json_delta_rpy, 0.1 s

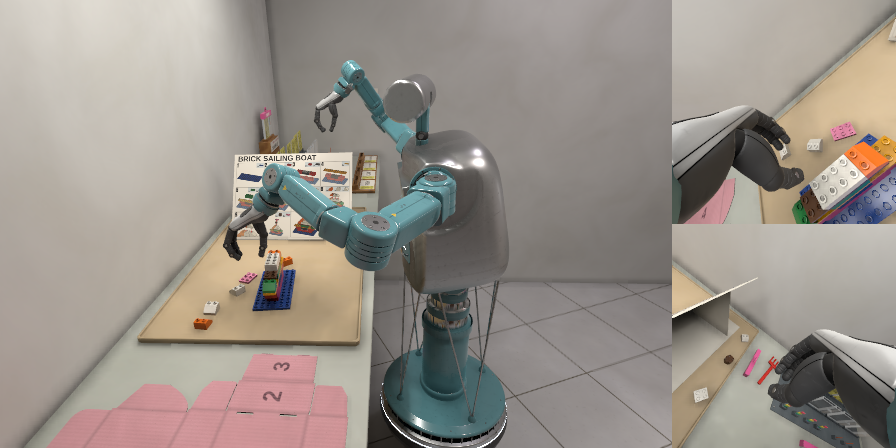R 426 -349 324, 0 0 -100, 99 -14 0, 16, tips 15 31 124, 21 63 125, 4 62 125. L 565 317 139, -1 0 -100, -100 -6 1, 42, tips 15 -18 124, 22 -76 125, 4 -76 125. Base. Camera 241 1240 617, 10 -91 -40, -100 -8 -5

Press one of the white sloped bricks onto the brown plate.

{"left": {"position": {"x": 19.8, "y": 13.8, "z": -2.2}, "rotation": {"roll": 0.0, "pitch": 0.1, "yaw": -0.9}, "grip": 0.45}}
